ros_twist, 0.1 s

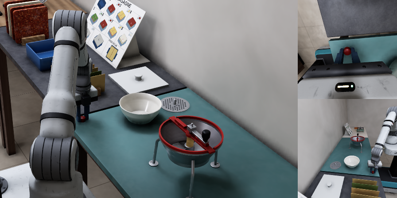R 372 505 836, 0 0 -100, 100 0 0, 23. Camera -315 -996 1880, 48 72 -50, 85 -52 5

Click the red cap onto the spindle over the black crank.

twist: {linear: {x: 0.041, y: -0.112, z: 0.117}, angular: {x: 0.00, y: 0.00, z: 0.00}}
gripper: {position: 0.000}
